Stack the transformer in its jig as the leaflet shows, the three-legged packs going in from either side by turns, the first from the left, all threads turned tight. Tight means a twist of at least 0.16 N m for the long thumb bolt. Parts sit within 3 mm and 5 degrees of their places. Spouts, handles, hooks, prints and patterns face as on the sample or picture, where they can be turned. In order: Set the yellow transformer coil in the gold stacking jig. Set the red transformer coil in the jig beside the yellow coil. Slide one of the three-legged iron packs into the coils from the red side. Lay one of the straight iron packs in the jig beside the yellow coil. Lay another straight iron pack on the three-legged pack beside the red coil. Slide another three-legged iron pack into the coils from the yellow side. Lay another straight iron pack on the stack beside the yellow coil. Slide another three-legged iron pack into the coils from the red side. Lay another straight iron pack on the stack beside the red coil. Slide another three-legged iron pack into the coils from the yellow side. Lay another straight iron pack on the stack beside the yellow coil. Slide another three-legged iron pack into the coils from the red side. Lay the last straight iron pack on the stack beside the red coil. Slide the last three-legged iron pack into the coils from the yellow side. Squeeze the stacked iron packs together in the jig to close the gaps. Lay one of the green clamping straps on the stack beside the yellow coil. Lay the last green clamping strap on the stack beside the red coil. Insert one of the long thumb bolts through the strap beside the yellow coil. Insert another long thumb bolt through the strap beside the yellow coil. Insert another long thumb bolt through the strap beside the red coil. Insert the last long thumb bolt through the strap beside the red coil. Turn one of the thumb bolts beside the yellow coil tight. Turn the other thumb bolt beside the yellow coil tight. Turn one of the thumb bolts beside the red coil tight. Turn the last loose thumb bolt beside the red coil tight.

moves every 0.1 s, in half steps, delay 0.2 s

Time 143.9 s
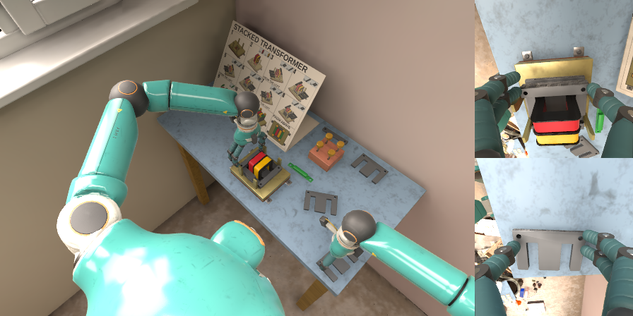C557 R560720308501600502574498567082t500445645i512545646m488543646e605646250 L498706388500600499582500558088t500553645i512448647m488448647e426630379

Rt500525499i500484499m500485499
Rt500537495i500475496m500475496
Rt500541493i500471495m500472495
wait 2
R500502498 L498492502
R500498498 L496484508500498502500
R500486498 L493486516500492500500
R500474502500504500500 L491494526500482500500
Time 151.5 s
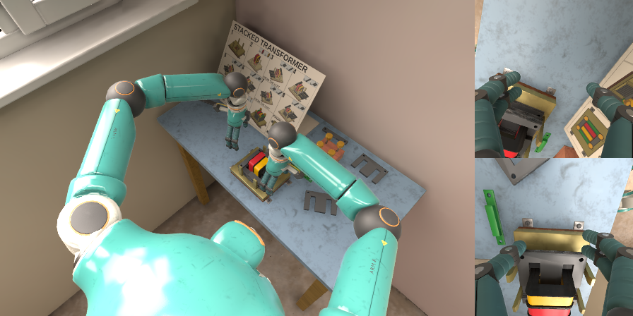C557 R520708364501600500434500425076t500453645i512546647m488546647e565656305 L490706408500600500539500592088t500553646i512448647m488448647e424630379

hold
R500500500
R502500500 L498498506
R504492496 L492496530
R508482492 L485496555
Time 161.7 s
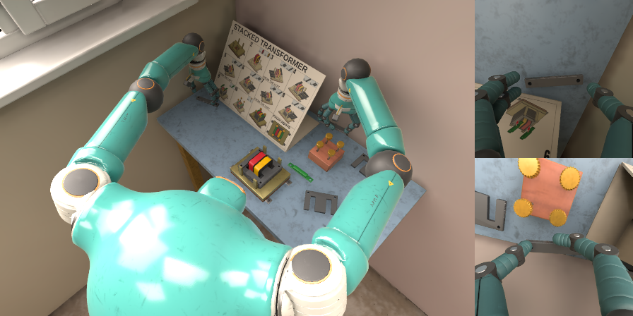C557 R571695406500600501410499544053t500462645i512507640m488557646e578645331 L454712463501600500419501558090t500554646i512447647m488447647e430642394

R463492454500464502500e526516471
R463496454498464500500
R462500458498466500500
R460500458500466502500
R458500458500466502500
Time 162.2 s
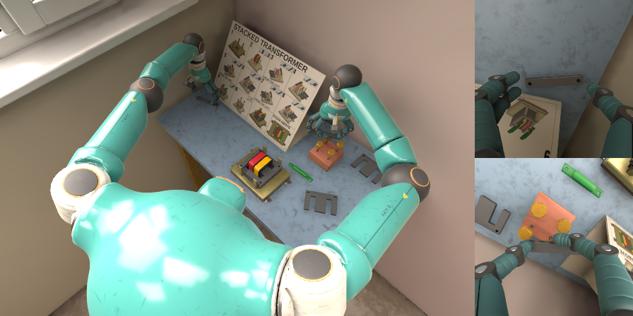C557 R561693394500600500401500513053t500462645i512507640m488557646e585648324 L454712463501600500419501558090t500554646i512447647m488447647e430642394

R460500462500468502500e513496487
R460504464498468502500e511486491
R462504468498468500500e508490492
R460506470500470500500
R460510470500470502500
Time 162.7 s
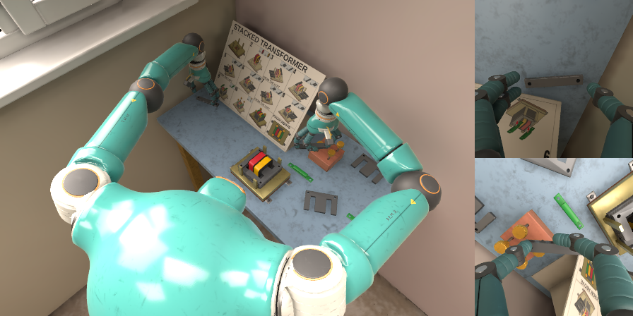C557 R550694384499600500402499482053t500462645i512507640m488557646e588647320 L454712463501600500419501558090t500554646i512447647m488447647e430642394

R458508470500468502500
R450510467500464500500
R440514465500460500500
R428520462498452500500
R420522459498448502500
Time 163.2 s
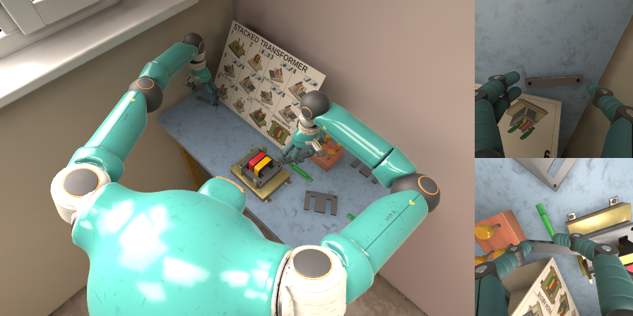C557 R539696376499600500411500454053t500462645i512507640m488557646e588649320 L454712463501600500419501558090t500554646i512447647m488447647e429642394

R432518466500456502500
R451514475500468502500
R475508487500482500500
R492502496
hold
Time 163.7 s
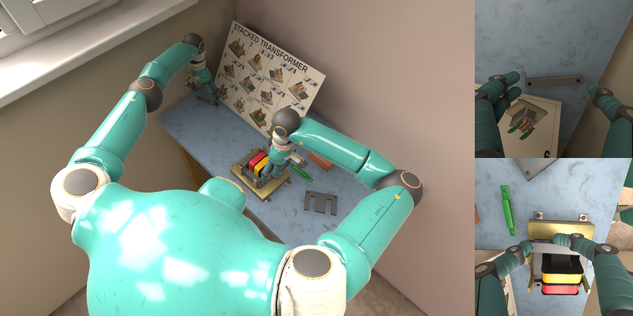C557 R521701367499600499435499424053t500462645i512507640m488557646e582654325 L454712463501600500419501558090t500554646i512447647m488447647e429642394

hold
R496506504500498502500
R490512507500494502500
R492510508500494500500
R498504508502494500500
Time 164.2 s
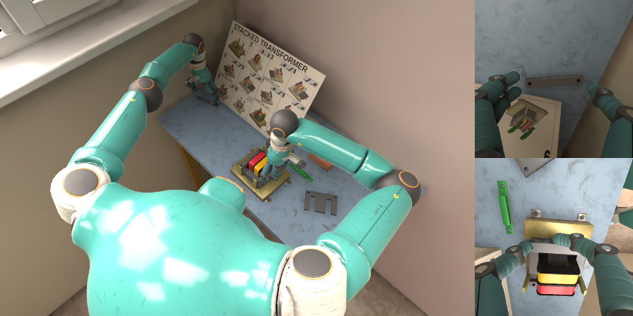C557 R521702368499600499437499423053t500462645i512507640m488557646e582654325 L454712463501600500419501558090t500554646i512447647m488447647e429642394

hold
R502500504500500500500
R502500504500506500500
R498500504500510500500
R498502500500508500500
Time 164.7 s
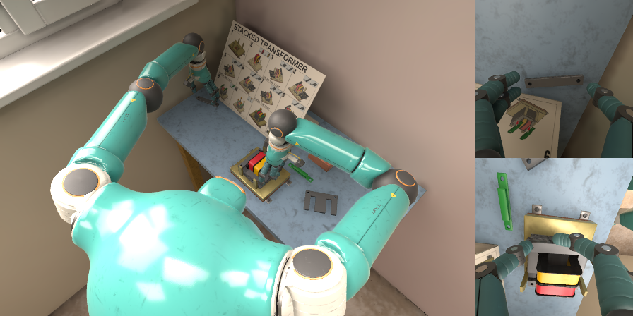C557 R520703369499600500438499422053t500463645i512507640m488559646e581655326 L454712463501600500419501558090t500554646i512447647m488447647e429642394

R498502498t500526493m500463498
R496502494t500517497i500510504m500466499
R492502492t500498501i500530507m500482501
R490500491t500485501i500538507m500493501
R490500491t500484500i500537503m500496500
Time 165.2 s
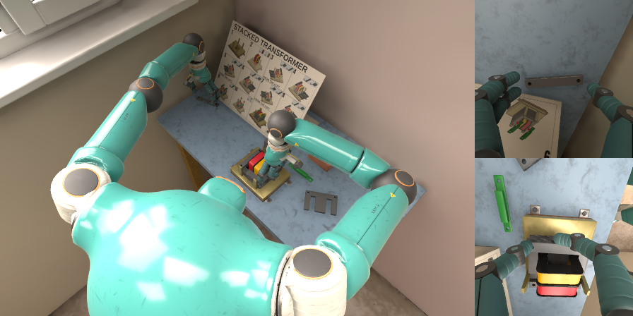C557 R519704369499600500435499424058t500461645i512516644m488557646e581655326 L454712463501600500419501558090t500554646i512447647m488447647e429642394

R494502496t500485499m500499500
Rt500488499
hold
R502500500m500501500
hold
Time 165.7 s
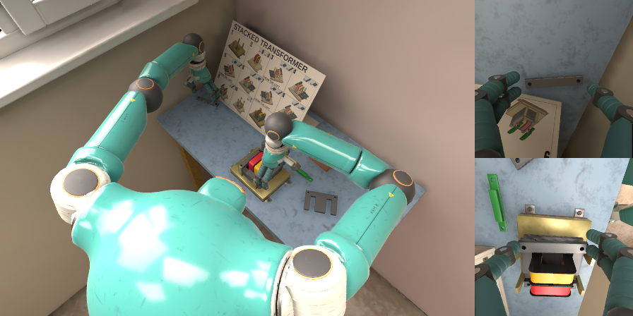C557 R518704367499600500435499424091t500444645i512551647m488552647e580656326 L454712463501600499419501558090t500554646i512447647m488447647e429642394

Rt500502500
Rt500504500
R502492498t500505501
R502484496t500507501i500496500m500496500
R504486494500498500500t500506500m500495500
R504496494t500504500i500496500m500495500
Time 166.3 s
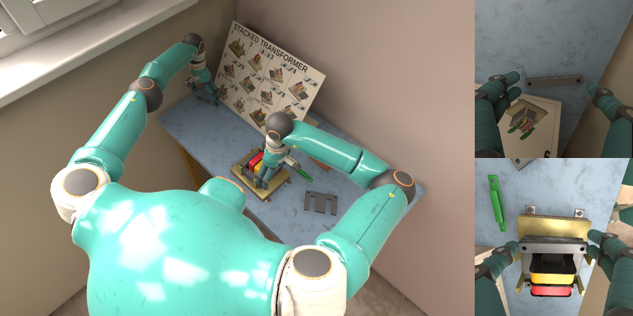C557 R518703367499600500435499424090t500445645i512552647m488552647e581655326 L454712463501600500419501558090t500554646i512447647m488447647e429642394

R504502492500498498500t500502500i500497500
R504504492500498498500t500502500m500498500
R506504494500498500500
R506504494500498500500i500498500m500497500
R504506494500498500500t500507500i500493500m500493500
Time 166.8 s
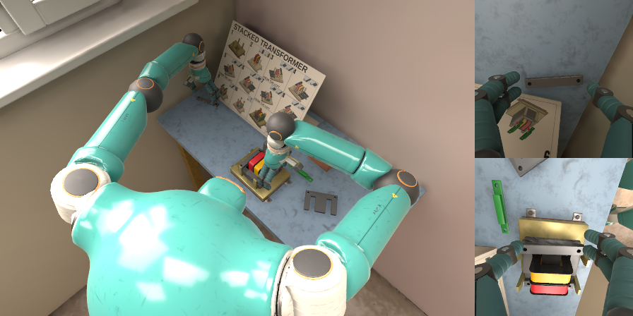C557 R519702365500600500437500423080t500450646i512547647m488547647e582654325 L454712463501600500419501558090t500554646i512447647m488447647e429642394

R502510494t500501500i500499500m500498500
R502512496i500501500m500502500
R502510500
R502506504
R500502506m500501500
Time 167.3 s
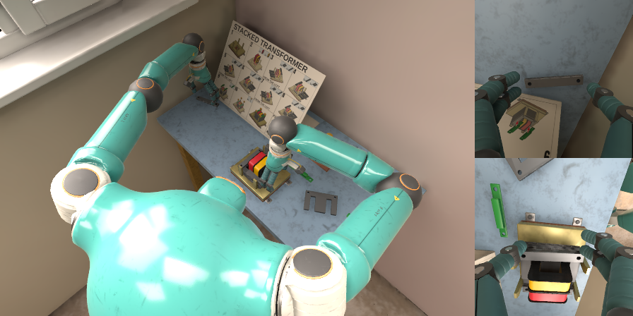C557 R520704364499600500437500422075t500453646i512545647m488545647e583656323 L454712463501600500419501558090t500554646i512447647m488447647e429642394

R498500506502504500500
R496500506502510500500
hold
hold
hold
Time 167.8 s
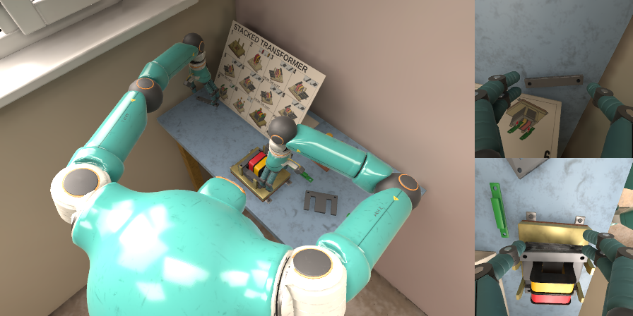C557 R520705365499600501435500424077t500452646i512546647m488546647e582656324 L454712463501600500419501558090t500554646i512447647m488447647e429642394

R504490496
R508480494500496500500t500496500i500505500m500504500
R516482493500480500500t500493500i500507500m500507500
R523490491498464500500
R531498490500448500500
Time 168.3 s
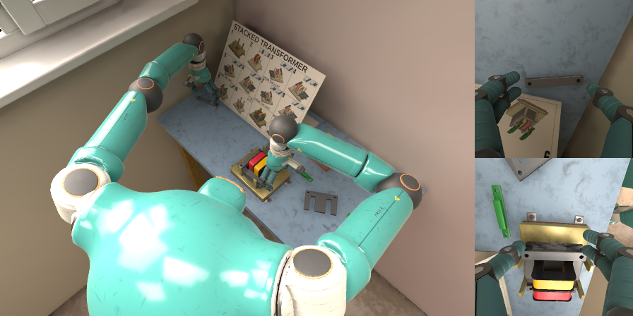C557 R521702365499600501437500423080t500451646i512548647m488548647e584654323 L454712463501600500419501558090t500554646i512447647m488447647e429642394

R537504488500436500500
R541510486500432500500
R541510488500430500500
R541512488500430500500
R541514488500430500500
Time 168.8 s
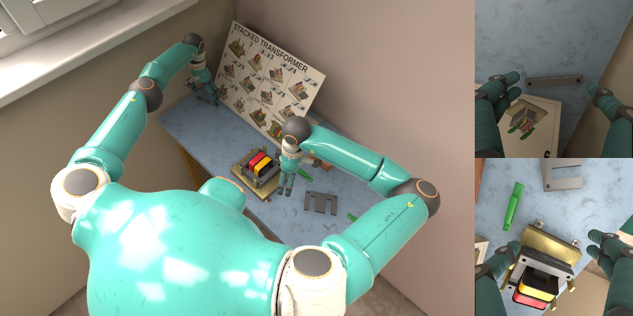C557 R530702362500600500479500402090t500446646i512553647m488553647e589651317 L454712463501600500419501558090t500554646i512447647m488447647e429642394

R541516488500430500500
R541514488500430500500
R541514488500430500500
R541514488500430500500
R541516488500430500500
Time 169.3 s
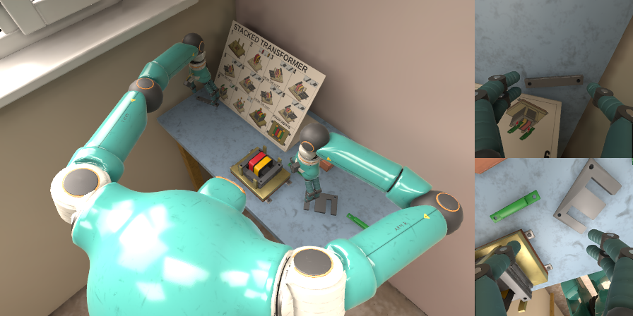C557 R542706358500600500550500413090t500446646i512553647m488553647e597648306 L454712463501600500419501558090t500554646i512447647m488447647e429642394

R541514488500430500500
R541514488500430500500
R539514488500434500500
R531512492502446500500
R522508493502460500500
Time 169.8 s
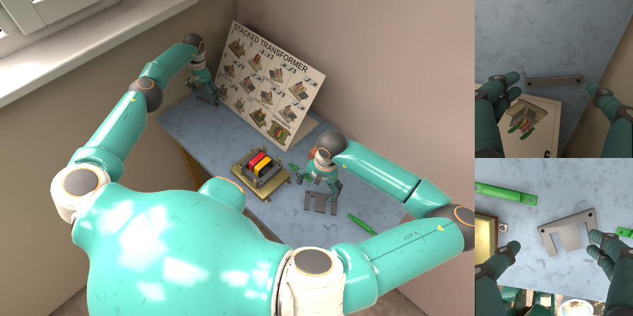C557 R553711355501600499592499462090t500446646i512553647m488553647e601645297 L454712463501600500419501558090t500554646i512447647m488447647e429642394

R512504497500478500500
hold
R500500500
R498500500500500500500
hold
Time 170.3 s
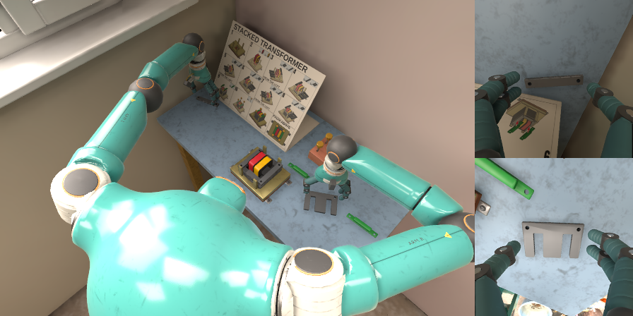C557 R557712354501600500599499486090t500446646i512553647m488553647e602644295 L454712463501600500419501558090t500554646i512447647m488447647e429642394

R500500500
R502510500
R502530500
R502538502502500500500
R500532502
R500520500
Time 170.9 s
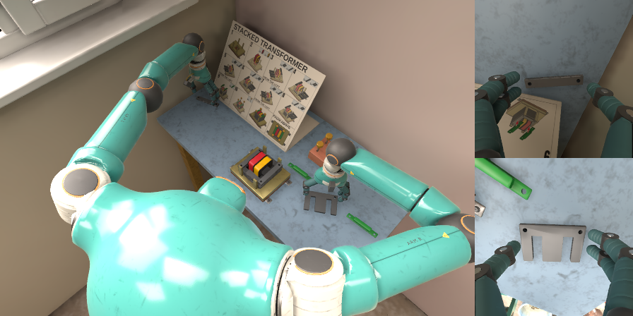C557 R558717354501600500599499486090t500446646i512553647m488553647e601647295 L454712463501600499419501558090t500554646i512447647m488447647e429642394

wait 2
Rt500507500i500496500m500496500
Rt500508500i500495500m500495500
Rt500507500
Rt500503500i500495500m500495500
Ri500495500m500495500
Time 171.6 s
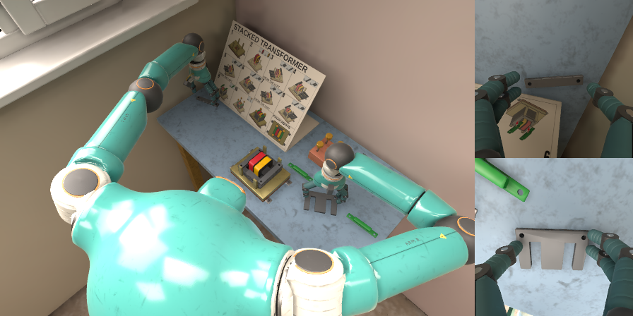C557 R558719354501600501599499486083t500450645i512551646m488550646e601648295 L454712463501600500419501558090t500554646i512447647m488447647e429642394

Ri500494500m500495500
Rt500497500i500494500m500494500
R500504500i500494500
Ri500500501m500494500
Rm500494500
hold
Rt500508500i500496500
Rt500522499i500485499m500485499
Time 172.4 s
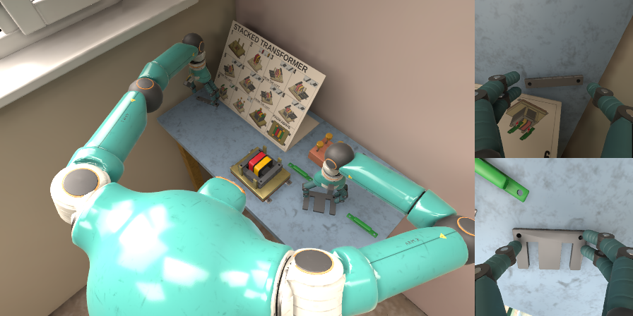C557 R558719354502600501599499486080t500448645i512545647m488544646e601648295 L454712463501600499419501558090t500554646i512447647m488447647e429642394

Rt500535495i500475497m500476497
Rt500540493i500472496m500472496
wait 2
R500502500m500471495
R500498500
R500488500
R498472502
R481454513500492500500
R463442524500484500500
R444438537500476500500
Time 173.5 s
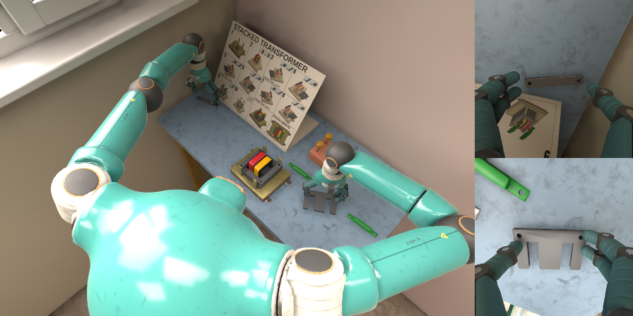C557 R557715355501600501599499486080t500449645i512546647m488545647e601646296 L454712463501600500419501558090t500554646i512447647m488447647e429642394

R431440544500472500500e470482574
R425440548500468500500e461480580
R427440546500468500500e458480578
R431446544500470500500e456482572
R438456541498474500500e454484564
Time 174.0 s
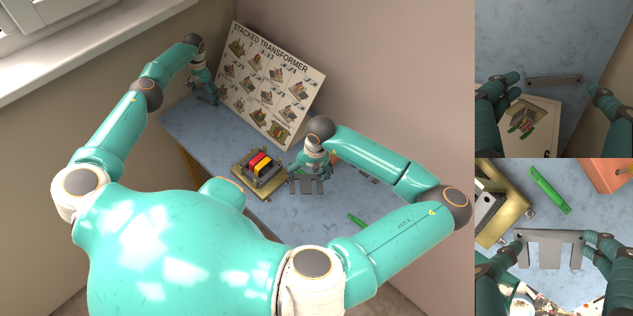C557 R542701364501600501600499509080t500449645i512546647m488545647e595642311 L454712463501600500419501558090t500554646i512447647m488447647e430642394

R444470537500476502500e457488552
R448484535500478502500 Le500500500
R438496539500472500500
R421498550500466500500
R413498557502464500500
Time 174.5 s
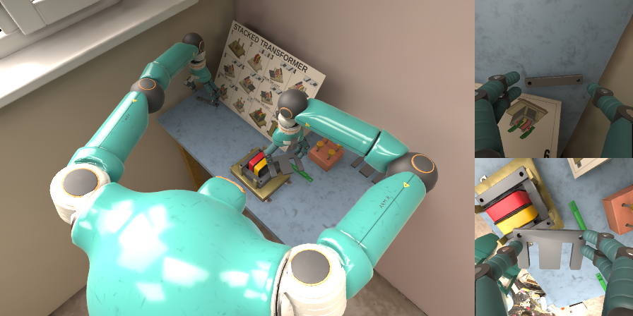C557 R525691375501600501594499533080t500449645i512546647m488545647e583639328 L454712463501600499419501558090t500554646i512447647m488447647e430642393

R413500557502464500500
R417502551500464500500
R425504546500468502500
R444516535502476502500
R463528524502484500500
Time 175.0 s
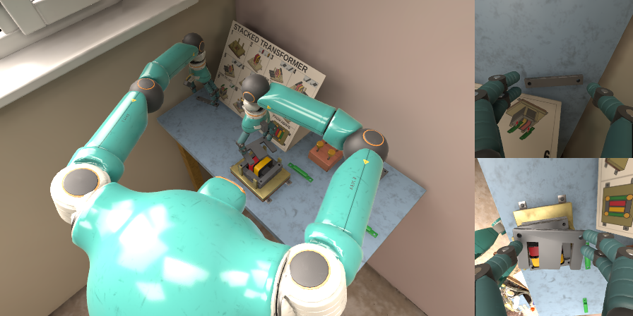C557 R501691391501600500576499565080t500449645i512546647m488545647e557638346 L454712463501600500419501558090t500554646i512447647m488447647e430642394

R477540513500490500500
R486542507500494500500
R494528504
R498508502
hold
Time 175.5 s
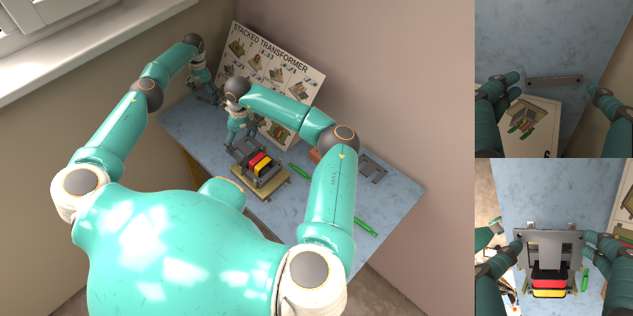C557 R493699396500600501568499573080t500449645i512546647m488545647e550642348 L454712463501600500419501558090t500554646i512447647m488447647e430642394

hold
R504508496
R509516490
R513512485500500498500
R515502481
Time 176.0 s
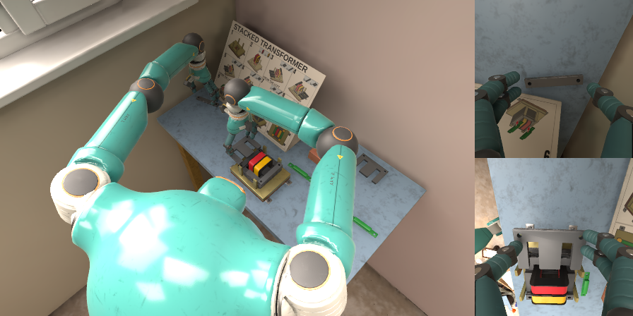C557 R493702396500600501568499573080t500449645i512546647m488545647e551644347 L454712463501600500419501558090t500554646i512447647m488447647e430642394

R519498479
R519498479
R515500483
R511502487t500538493m500471495
R506500492t500530497i500479498m500479498
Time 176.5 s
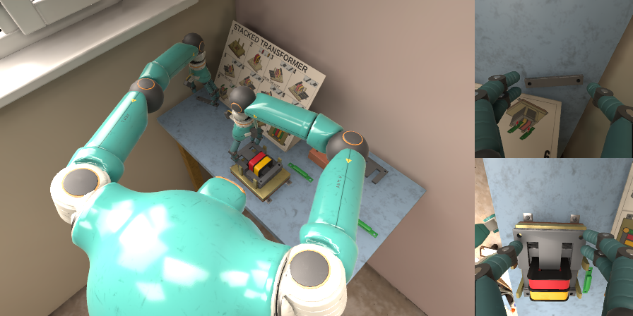C557 R497703391501600502568498573080t500449645i512546647m488545647e556644345 L454712463501600500419501558090t500554646i512447647m488447647e430642394

Rt500513500i500493500m500494500
R500498500t500501500i500504500m500505500
Rt500498500i500505500m500506500
Rm500507500
Rm500504500
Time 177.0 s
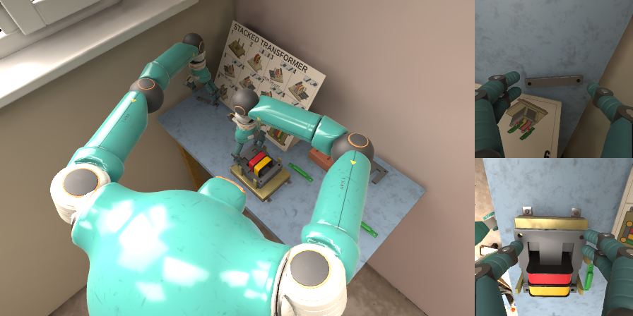C557 R499703389501600501568498573078t500451645i512547647m488545647e558644344 L454712463501600500419501558090t500554646i512447647m488447647e430642394

Rt500499500i500501500
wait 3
R500498500
R500496500
R500496500
hold
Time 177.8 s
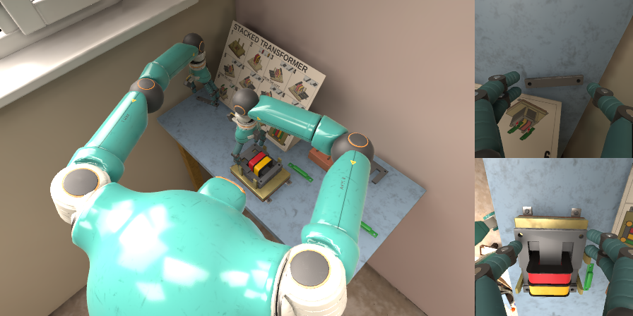C557 R499703389501600501568498573086t500448645i512551647m488551647e558644344 L454712463501600499419501558090t500554646i512447647m488447647e430642394

hold
R489496509500498502500t500504500i500497500m500497500
R479494519i500496500m500496500
R471496524500498500500m500496500
R468504526500496500500t500506500i500496500m500496500
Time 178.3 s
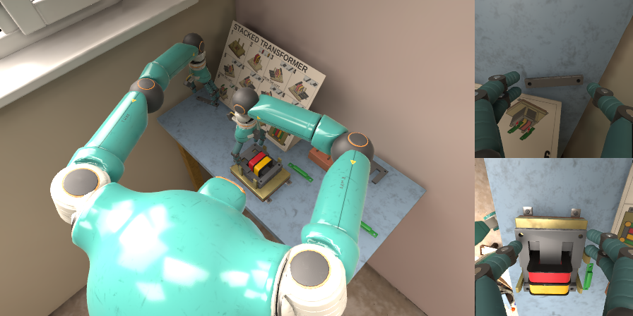C557 R498702390501600501567499574085t500448645i512551647m488551647e558644345 L454712463501600500419501558090t500554646i512447647m488447647e430642394

R479512519t500501500i500498500m500498500
R492518508t500504500i500495500m500495500
R502516496t500512499i500489499m500489499
R511510489t500499500i500501500m500501500
R515504485t500496500
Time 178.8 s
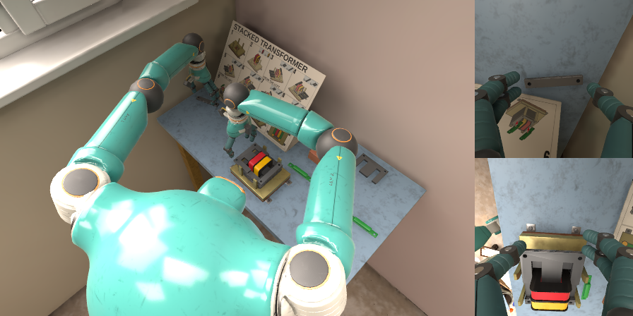C557 R492704395500600501566499575073t500455645i512545647m488545647e550645348 L454712463501600500419501558090t500554646i512447647m488447647e430642394

R515502483m500507500
R517502483t500494500m500505500
R515500485
R509500490t500497500
Rm500501500
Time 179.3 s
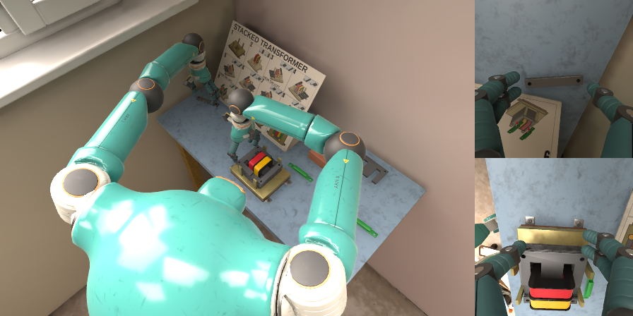C557 R496705391500600501566499575077t500453645i512546647m488547647e556645345 L454712463501600500419501558090t500554646i512447647m488447647e430642394

R500500500t500501500m500499500
Rt500501500
L500504500
L500520498
L500534496e537528488
L500534496
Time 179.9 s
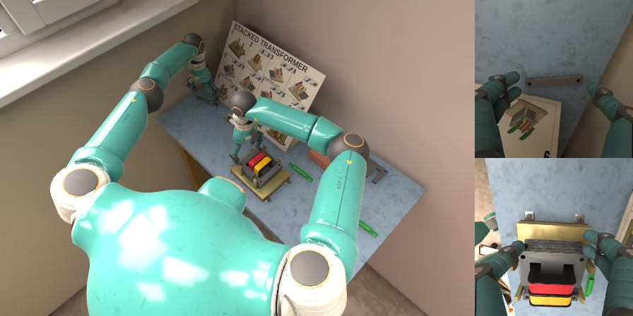C557 R496705390500600501566499575078t500452645i512547647m488547647e557645345 L454713463501600500419501558090t500554646i512447647m488447647e431644393

L500526494500498502500
L498514498
L500506500500500500500
hold
Lt500495500i500504500m500504500
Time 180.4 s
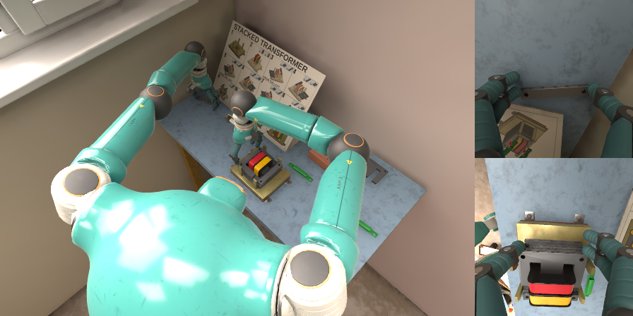C557 R496705390500600501566499575078t500452645i512547647m488547647e556645345 L454719462500600500418500558090t500554646i512447647m488447647e435648391

Lt500487500i500512500m500511500
L500502500i500512500m500512500
Li500512500m500512500
Lt500493500i500512500m500501500
Lt500505500i500512500
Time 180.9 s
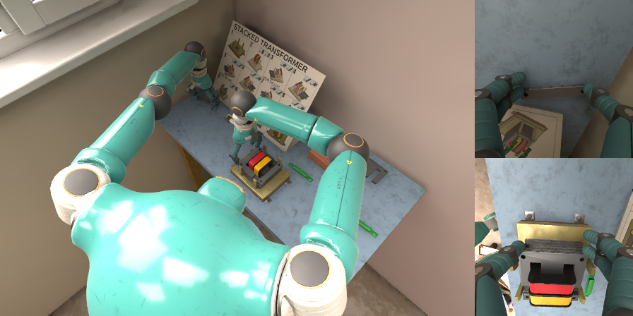C557 R496705390500600501566499575078t500452645i512547647m488547647e556645345 L454719462500600500418501558076t500548646i512457647m488451647e435647391

Li500512500
Li500512500m500501500
Lt500499500i500501500m500501500
Lt500484499i500507498m500512500
Lt500470495i500515494m500522498
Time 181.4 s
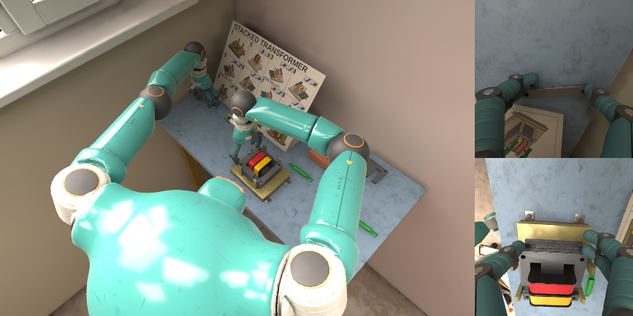C557 R496705390500600501566499575078t500452645i512547647m488547647e556645345 L454719462501600500418501558069t500550646i512474647m488452646e435648392

Lt500462491i500523492m500530496
Li500518494m500532496
Lt500467492i500509497
Li500502500
Li500499501
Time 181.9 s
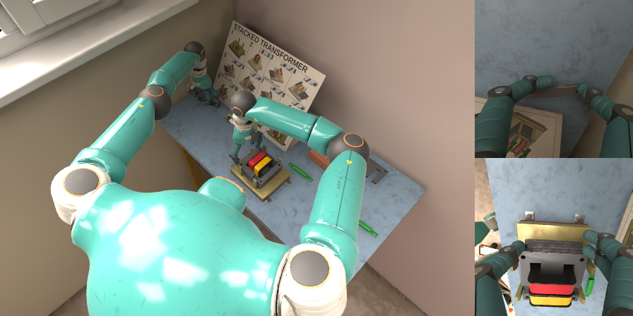C557 R496705390500600501566499575078t500452645i512547647m488547647e556645345 L454719462500600500418501558053t500539645i512494639m488443646e435648392

hold
R500498500
R498490504 L500500500
R498478506500502502500 L500496500
R510466501500508500500 L502484502e490488505
R524458493500514500500 L504472502500502500500e469476512
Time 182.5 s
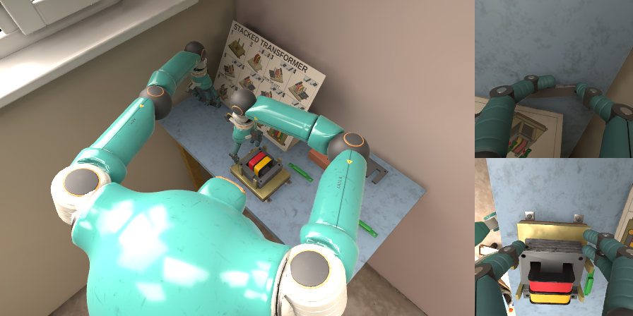C557 R496704390500600501566499575078t500452645i512547647m488547647e556645345 L454719462500600500418500558053t500538645i512494640m488442646e435648392

R529466492500516500500 L507472490500510500500e437468516
R527480491498514500500 L513478479500516498500e427470516
R524488493498512500500 L516482473500520498500
R526488493500514500500 L518484467498524500500
R535484490500520500500 L531480448498540500500
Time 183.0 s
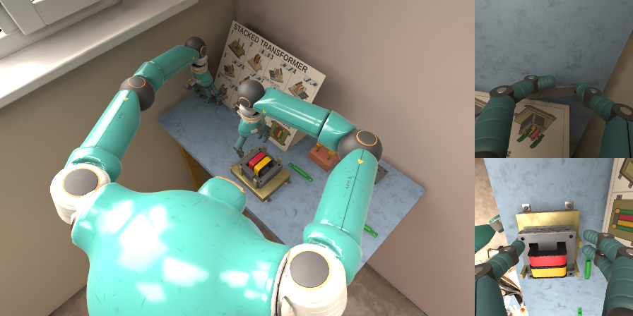C557 R502695389500600501575499567078t500452645i512547647m488547647e561640343 L456713460501600500424501565052t500538645i512494640m488442646e424641395

R545484487498524500500 L544480426500558500500
R551490483498528500500 L551480413500568498500
R557494481500530500500 L555480407498572498500
R557498483500530500500 L557478407498572500500
R553500485498530500500 L557478407498572500500
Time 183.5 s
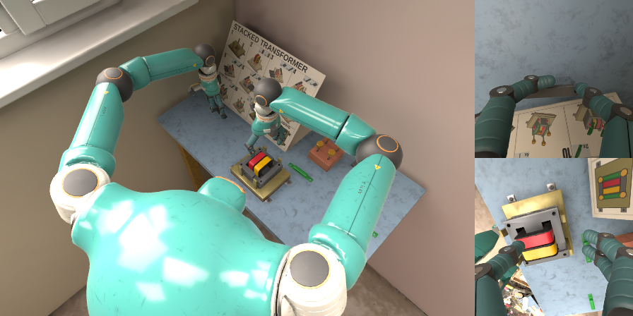C557 R515692385500600501589500546078t500452645i512547647m488547647e573639337 L468708439500600500469500595052t500538645i512494640m488442646e410633396

R561504481498534500500 L555482407498572500500
R573508478500540500500 L555482405498572500500
R588516473500546500500 L555484405498572500500
R598524470498552500500 L555484407498572500500
R602528470498556500500 L555486411498570500500
